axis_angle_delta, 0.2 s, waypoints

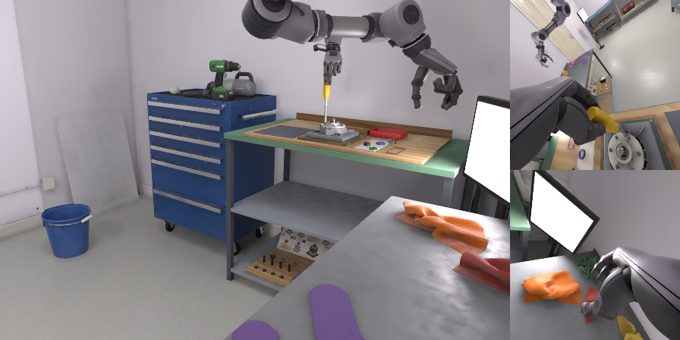R 380 -400 1120, 0 0 -100, 98 -18 0, 53, tips 15 13 124, 24 81 125, 5 81 126, -11 40 66, -27 38 59. L 383 408 1112, 0 -5 -100, 35 93 -4, 19, tips 15 -28 124, 22 -63 126, 5 -60 125, -12 -43 56, -28 -40 51. Base. Camera -215 -1330 1243, 15 95 -29, 99 -15 1

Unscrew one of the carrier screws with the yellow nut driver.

right position: 0.0 0.0 0.0; gripper: 5.3; thumb: 0.1 -0.1 0.0; index: 0.0 0.0 0.0; middle: 0.0 0.0 0.0; ring: 0.0 0.0 0.0; little: 0.0 0.0 0.0
left position: 0.0 0.0 -0.3; gripper: 0.4; thumb: 0.5 -3.7 -1.6; index: -0.2 2.7 -1.2; middle: 0.0 1.4 -0.7; ring: 0.0 0.0 0.0; little: 0.0 0.0 0.0
base: 0.0 0.0 0.0
